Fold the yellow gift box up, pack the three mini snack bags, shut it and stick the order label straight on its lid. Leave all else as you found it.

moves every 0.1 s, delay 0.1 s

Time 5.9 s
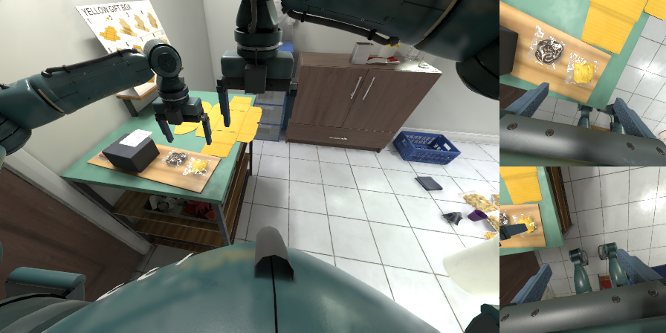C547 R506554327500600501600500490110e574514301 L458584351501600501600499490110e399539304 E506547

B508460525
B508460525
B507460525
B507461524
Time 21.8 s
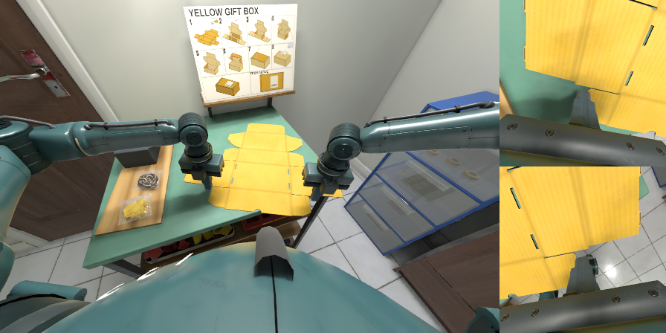C547 R553614319500600500599500489000e612526287 L469614329499600500599501489000e401551304 E506547

R500511495 L498511493
R497509499 L502510497
R494504501 L505504499
R493498501 L507498499
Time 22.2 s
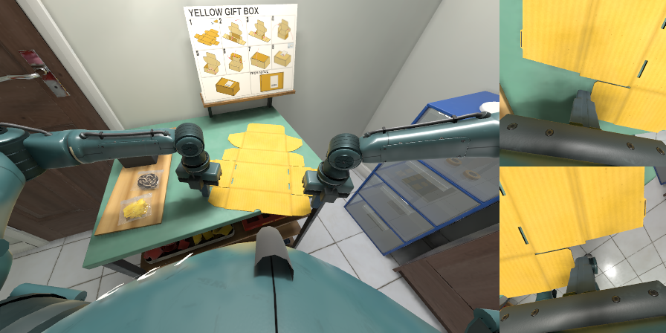C547 R553618316500600500599500489000e613528287 L468617326499600500599501489000e399553302 E506547

R495492501 L507494499
R495487501 L506488499
R493486501 L507486499
R492487501 L508486500
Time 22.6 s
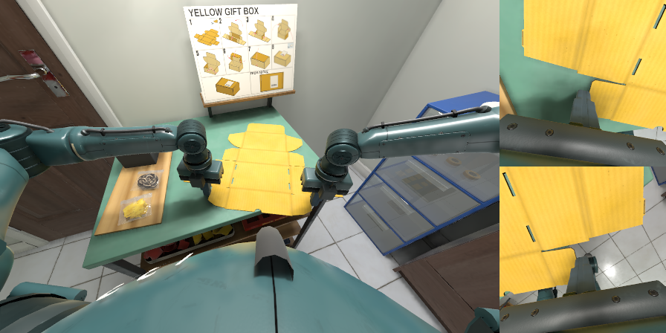C547 R552614317501600499599499489000e612527288 L470614326498600500599502489000e400552303 E506547

R491487501 L509487500
R490488501 L510488499500500498500
R490490501 L511490499
R491493501500500503500 L510492499500500497500
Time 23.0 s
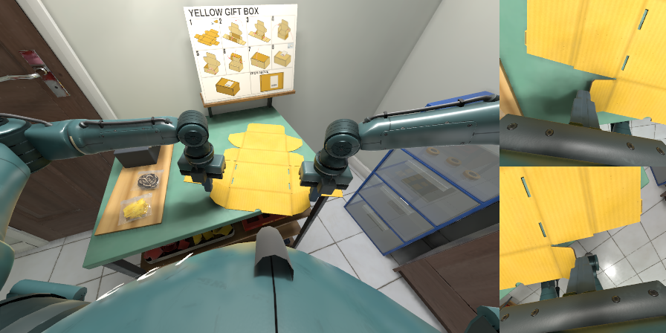C547 R549609317501600500599499489000e611524288 L472609326499600500599501489000e402550304 E506547

R499499500501500507500 L502499500500500493500
R509506499502500511500 L492506501499500489500
R514511498502500515500e530515472 L488511502498500484500e470504473
R513513498502500519500 L488512501498500481500
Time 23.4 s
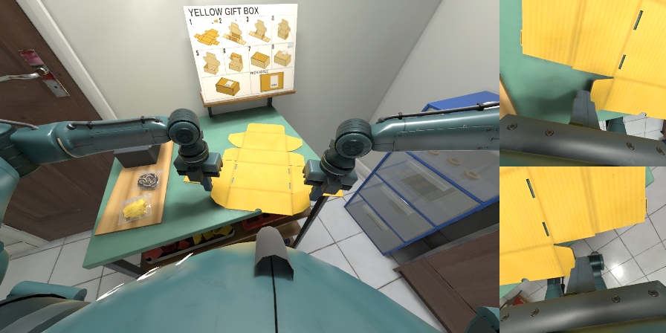C547 R550609317490599501599510489000e615526284 L471609326510600498599490489000e398551301 E506547

R509514499502500522500 L491515500497500478500
R504514500503500523500 L496515500497499476500
R497508501503500519500 L503508501498499480500
R491500501502500514500 L510500500499500486500
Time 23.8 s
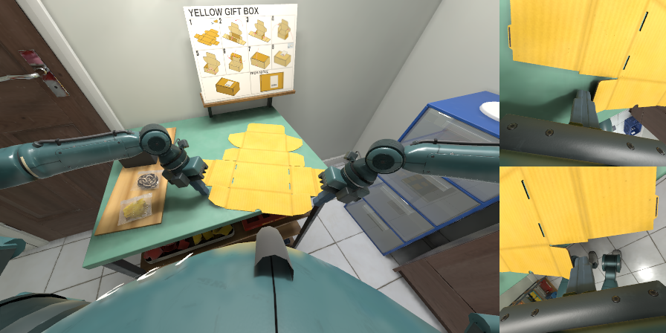C547 R553615316459591504591541490000e628536270 L468615326541591495591459490000e386554288 E506547

R486492502 L514492499499500493500
R484488502 L516487498
R481485502500500499500 L519485497500500502500
R481486502500500496500e489486517 L519487497501500504500
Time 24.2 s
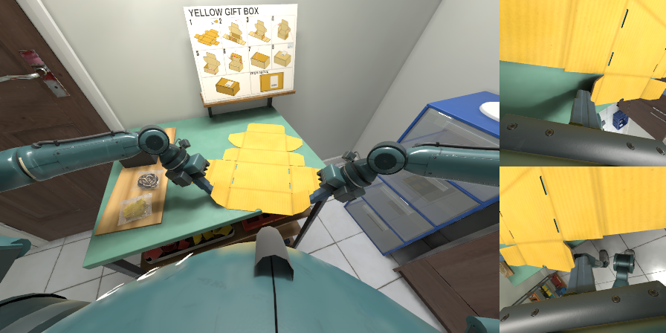C547 R547611317451587505587549490000e629538269 L474611325549587494587451491000e386555287 E506547

R478490502499500495500e482484524 L521490498501500505500
R476495503499500494500 L524495497501500506500
R476502503499500494500 L525502497501500506500
R476507503499500494500 L524507497501500506500e524499522
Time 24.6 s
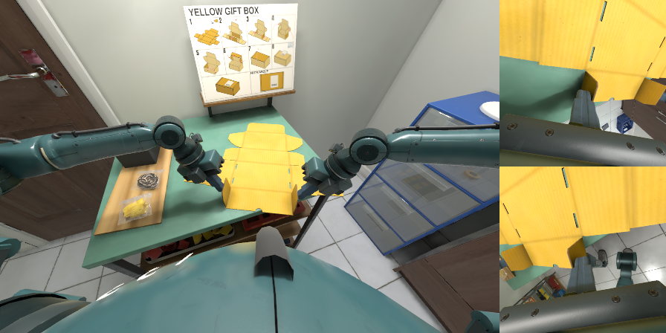C547 R538607318458591505590542490000e622532277 L484607324542591496590458490000e392554295 E506547

R479513502499500494500 L520512498500500506500
R483516501499500494500 L517516498500500506500
R488515501500500495500 L512516499501500506500
R492512501500500496500 L507512499501500504500
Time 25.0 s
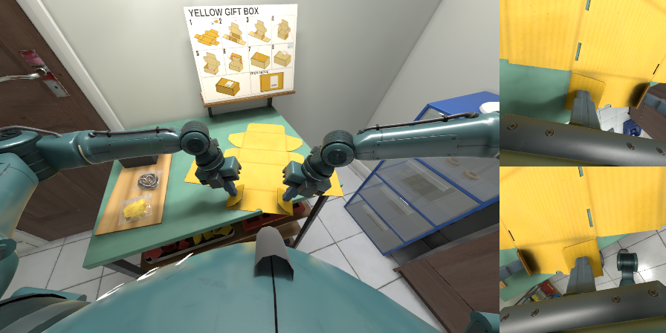C547 R530613319467594503594533489000e612531288 L492613323533594496594466490000e402555303 E506547

R496506500 L504506500501500502500
hold
hold
hold
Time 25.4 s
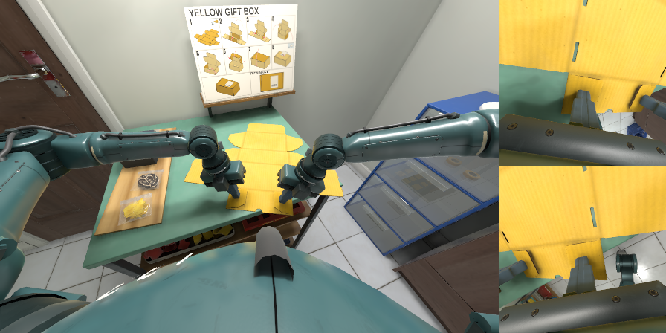C547 R528615319470595504595531489000e608531292 L493615323530595497595470490000e405556305 E506547

hold
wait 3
R501495500 L499495500
R503488500 L497488500499500500500
R508478500499499498500 L492478501500500502500
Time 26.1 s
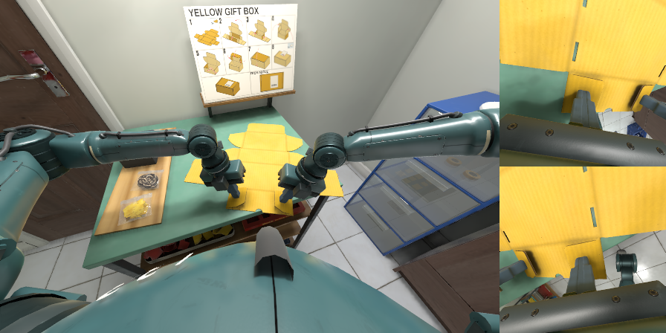C547 R529614319469595504595531489000e608531291 L493614323530595497595469489000e405556305 E506547

R513471500499499495500 L487471503501500505500
R519469503499500492500 L482469507501500507500
R524473509499500490500e501479493 L479473514500500510500
R529482523499500489500e496484498 L476482529501500511500
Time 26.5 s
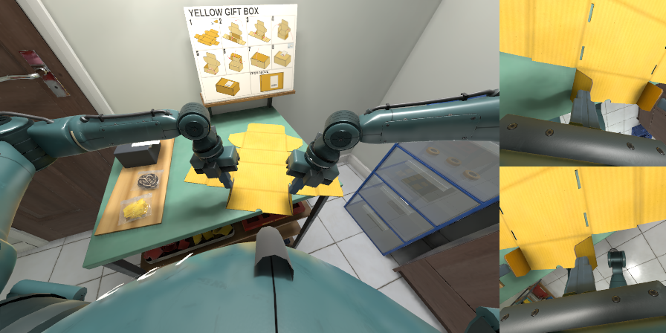C547 R535602320477597502597523489000e611525288 L487602325523597498597477489000e403550305 E506547

R532492536498500488500 L477491542501500511500
R531501545498500490500 L481501550501500510500
R527508549499500493500 L485507554501500508500e520496512
R524512551500500494500 L488511556501500506500e524499513
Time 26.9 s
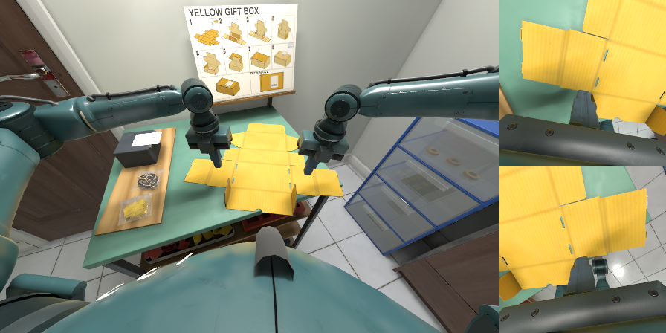C547 R548599336492600500599508489000e608522289 L478599343508600499599492489000e407545308 E506547

R523514552500500494500 L490513556501500505500e527501513
R520517548500500496500 L492517551501500504500
R516519542501500497500 L494519545501500503500
R511518530 L497519532501500502500
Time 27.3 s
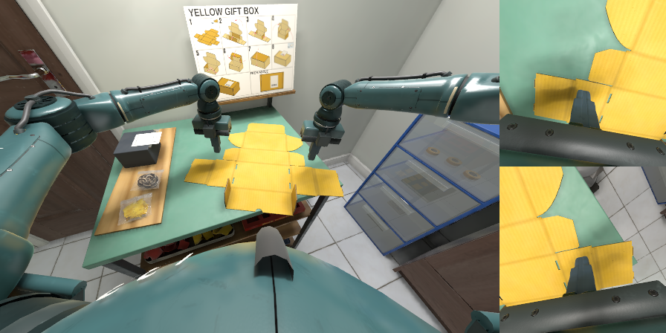C547 R557605356498600499599501489000e599528297 L474605366501600498599498489000e418546313 E506547

R506515519501500499500 L499516519
R502509508 L500509509
R500504502
hold
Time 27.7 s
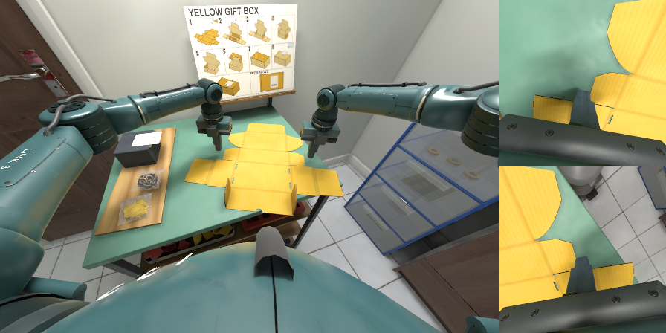C547 R559610363500600499599500489000e594534300 L473610373500600499599500489000e426549316 E506547

hold
R502509501e497501502 L501510501501500500500
R503518502 L502518501
R502520502 L503520501
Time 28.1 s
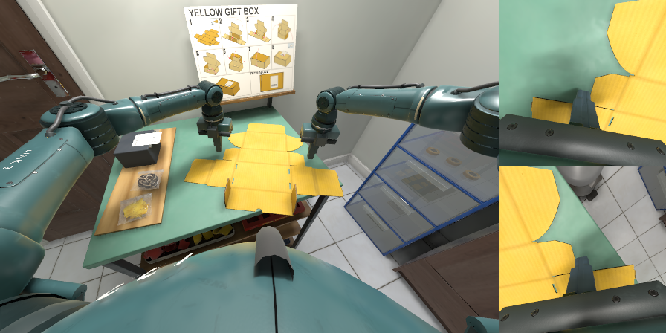C547 R560613364500600500599500489000e594534301 L473613374500600500599500489000e426549316 E506547

R500516501 L502515500
R495508501 L505508499
R492502501 L507502499
R491498501 L508497499
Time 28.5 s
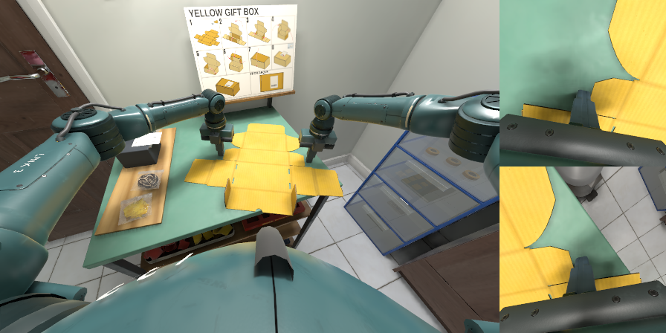C547 R559617365500600500599500489000e592538302 L475617374500600500599500489000e428553316 E506547

R494493500 L506492499
R495487500 L506487500
R493485500 L507485499
R491486501 L509486499
